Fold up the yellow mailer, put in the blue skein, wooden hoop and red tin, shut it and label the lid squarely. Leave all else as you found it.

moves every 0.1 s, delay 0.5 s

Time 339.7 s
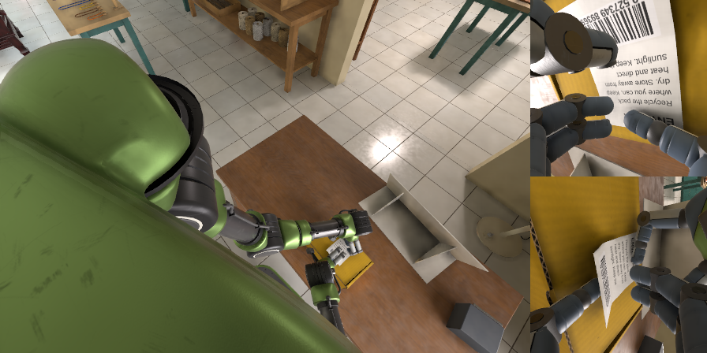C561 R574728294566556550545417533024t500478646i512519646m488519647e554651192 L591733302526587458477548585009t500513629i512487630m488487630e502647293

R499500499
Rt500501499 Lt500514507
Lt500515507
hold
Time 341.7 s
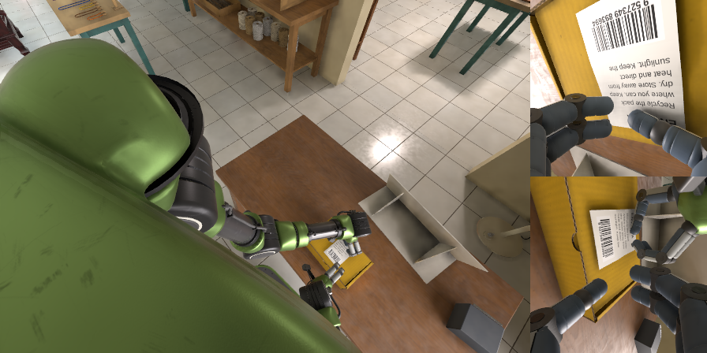C561 R568718275566556550545417534022t500480645i512519646m488519647e561645174 L588733300527587458477548585012t500517630i512487630m488487630e497649292

L470508480
L473507482t500507505
L476506484
L482506488t500507504
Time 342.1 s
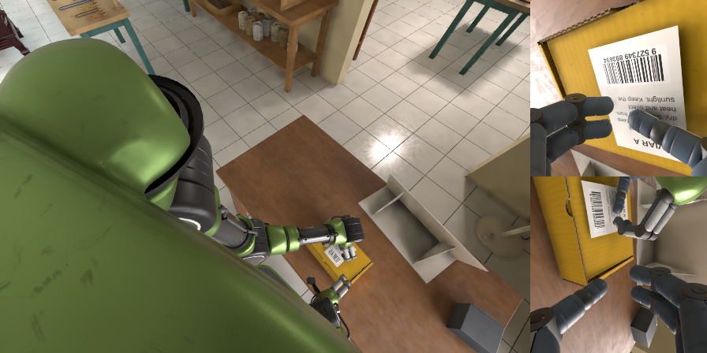C561 R569713267566556550545417534022t500480645i512519646m488519647e564641167 L582733295527587458477548585012t500517631i512487630m488487630e489651290

Lt500507504
Lt500506504
hold
R499500500 L495505498t500506503
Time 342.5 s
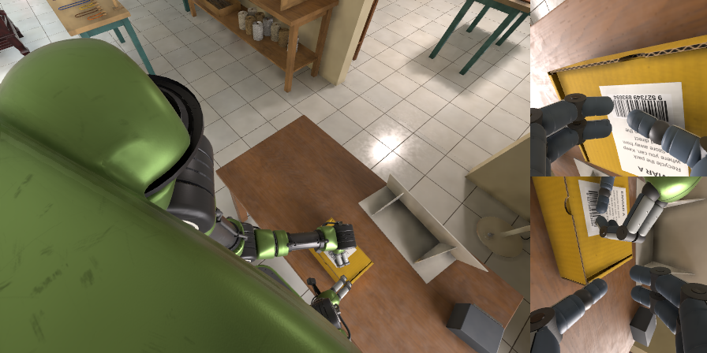C561 R569713267566556550545417534022t500480645i512519646m488519647e565641167 L575733291527587458477548585011t500516631i512487630m488487630e483652288

Lt500506503
Rt500495500i500504500m500504499 L496504498t500510502i500496500m500496500
Rt500491500i500509500m500509499 L496499498t500520501i500488500m500487500
Rm500508500 L495493499t500525501i500486500m500485500
L492485505t500526501
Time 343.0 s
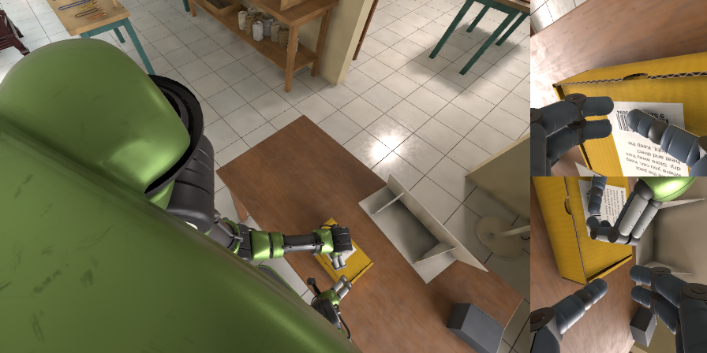C561 R569713267566556550545417534022t500480645i512519646m488519647e565641167 L573733289527587458477548585011t500515631i512487630m488487630e480652287

L487479512t500521501
L478472524t500514500i500497500
Rm500501500 L469466534t500501500
L462461542t500493499
L459460545t500491499
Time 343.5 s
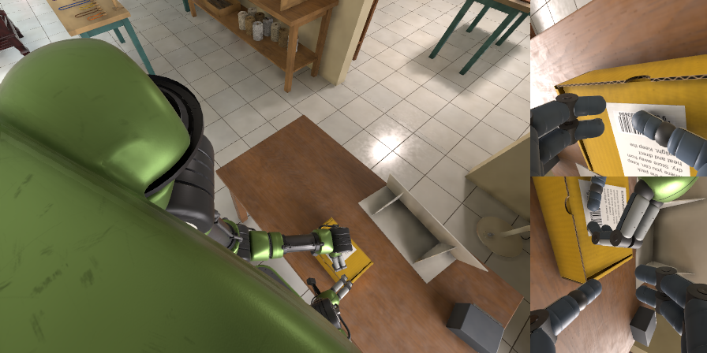C561 R569713267566556550545417533037t500472645i512527646m488526646e565641167 L572732289526587458477548585034t500527629i512476630m488476630e479652288

L460462543t500491499
L464466539
L471474530
L480481522
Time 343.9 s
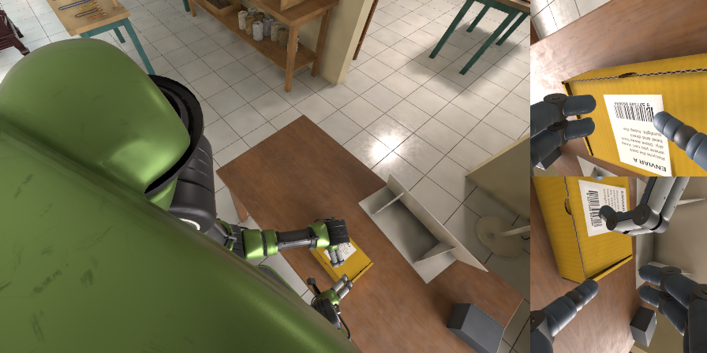C561 R569713267566556550545417534039t500471645i512528646m488528647e565641167 L566724295526587457477549584050t500539631i512472630m488472630e471652286

L488489512
L494494506
hold
hold
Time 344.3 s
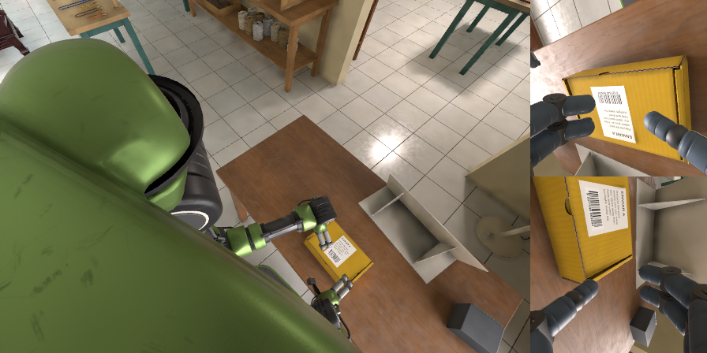C561 R569713267566556550545417534039t500471645i512528646m488528647e565641167 L554713309527586457477549584041t500530629i512472630m488472630e464652283

hold
L504502498
L511505494
L523509488
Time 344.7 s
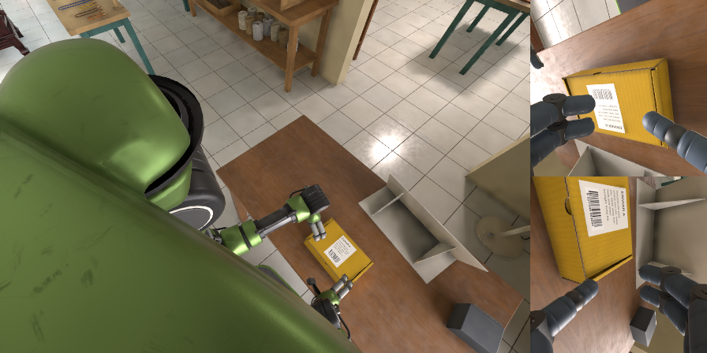C561 R569713267566556550545417534039t500471645i512528646m488528647e565641167 L550709313526587457477549584040t500530629i512472630m488472630e463652282

L536514481
L549519474
L560523469
L565526466
L565528465
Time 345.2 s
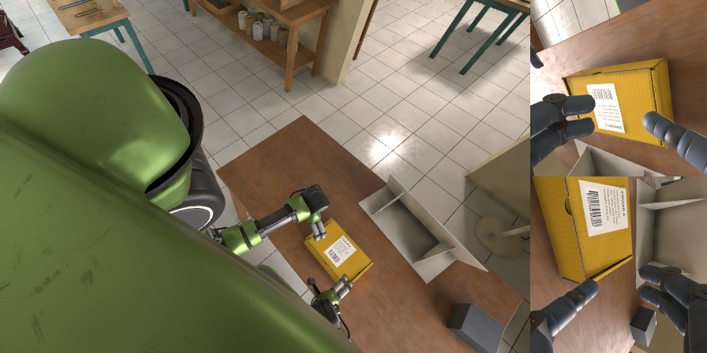C561 R569713267566556550545417534039t500471645i512528646m488528647e565641167 L552710312526587457477549584040t500530629i512472630m488472630e465652283

L555531470
L542533477
L529532486
L520527494
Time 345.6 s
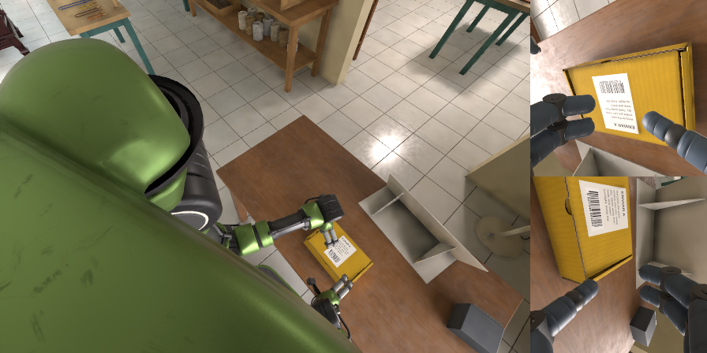C561 R569713267566556550545417534039t500471645i512528646m488528647e565641167 L567716305526587457477548584040t500530629i512472630m488472630e477652288

L514520501
L511513505
L511506508
L510503508
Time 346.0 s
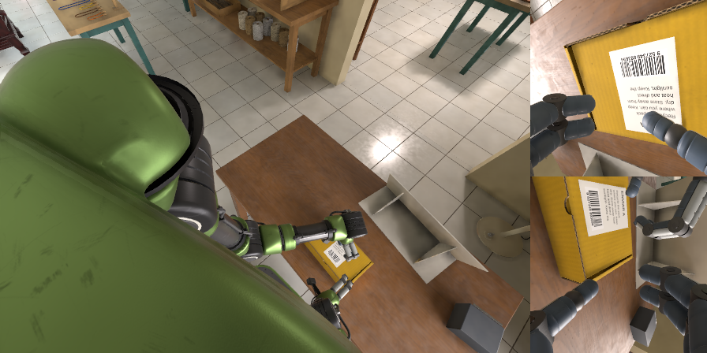C561 R569713267566556550545417534039t500471645i512528646m488528647e564641167 L583725296526587457477548584040t500530629i512472630m488472630e491650290

L510501508
L509501508t500503502
L508501507
L507500506t500505503
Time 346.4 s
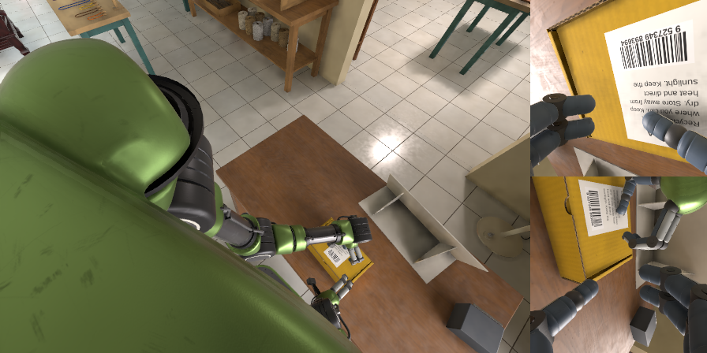C561 R569713267566556550545417534039t500471645i512528646m488528647e565641167 L589732296526587457477549584039t500528629i512472630m488472630e498649291

L504496504t500506503
L501490503t500506503
L493482506t500506502
L483475512t500504501
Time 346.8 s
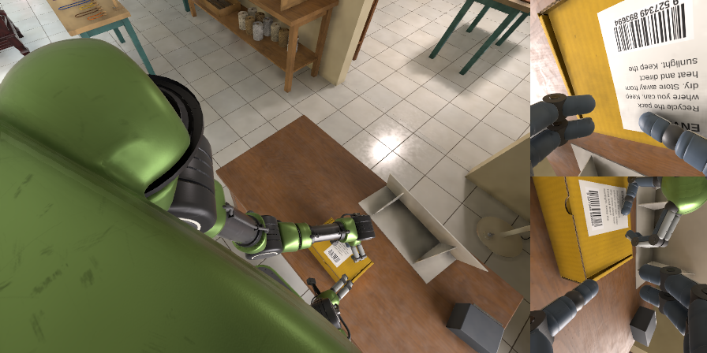C561 R569713267566556550545417534039t500471645i512528646m488528647e565641167 L592732298526587458477548584037t500526628i512472630m488472630e502647292

L469468521t500499499
L457464528t500497499
L449461534
L446460536
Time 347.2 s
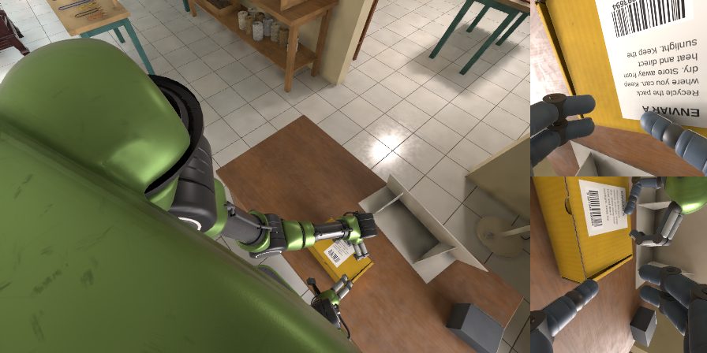C561 R569713267566556550545417534039t500471645i512528646m488528647e564641167 L593730299526587458477548584041t500530630i512472630m488472630e502647292

L449463534
L455467530
L465475522
L476482516
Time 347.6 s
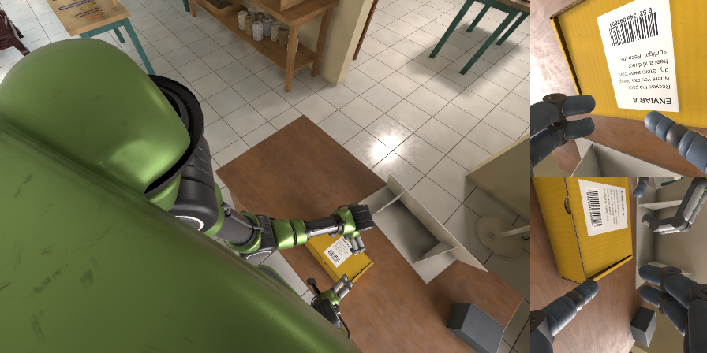C561 R569713267566556550545417534039t500471645i512528646m488528647e565641167 L585721306526587458477548584041t500530630i512472630m488472630e490650292

L485490509
hold
L496498501
hold
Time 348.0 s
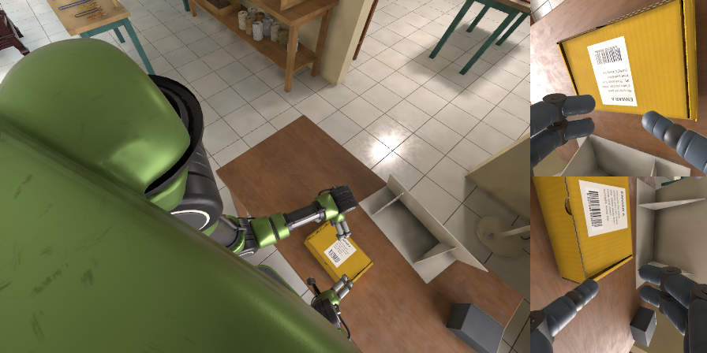C561 R569713267566556550545417534039t500471645i512528646m488528647e565641167 L570710316527586457477549584040t500529630i512472630m488472630e480652290

hold
hold
hold
hold
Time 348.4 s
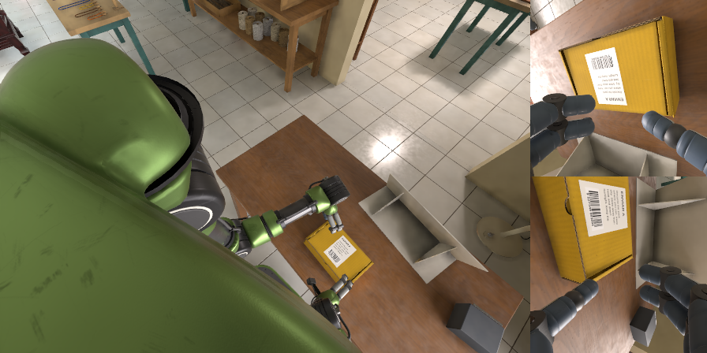C561 R569713267566556550545417534039t500471645i512528646m488528647e565641167 L566707319526587457477549584040t500529630i512472630m488472630e478652289

hold
hold
hold
hold
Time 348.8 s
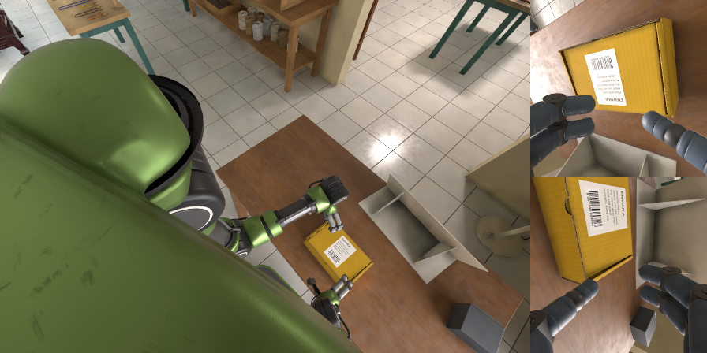C561 R569713267566556550545417534039t500471645i512528646m488528647e565641167 L565707319526587457477549584040t500529630i512472630m488472630e478652289

hold
hold
hold
hold
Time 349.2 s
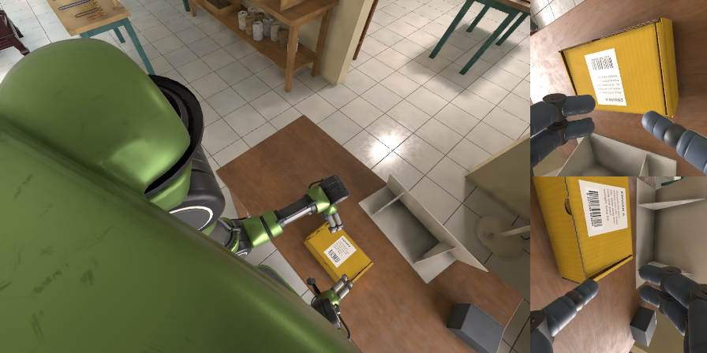C561 R569713267566556550545417534039t500471645i512528646m488528647e565641167 L565707319526587457477549584040t500529630i512472630m488472630e478652289

done
